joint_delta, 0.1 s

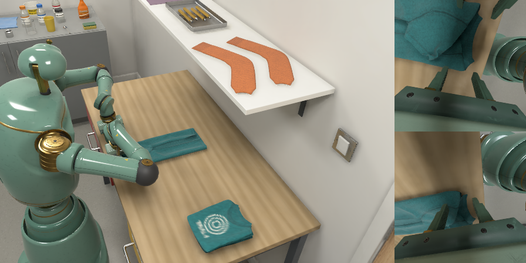R joints 92 35 -96 137 -141 95 -14, 347 -70 48, 10 18 -98, -99 2 -10, 56. L joints 88 32 -90 136 101 -104 46, 349 67 54, 11 -15 -98, -99 -1 -11, 56. Torso joints 241. Base. Camera 153 -1245 1142, 34 71 -62, 91 -40 3

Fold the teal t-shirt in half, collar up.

R503496501499505505499500 L502497498499502498503500 B500500500
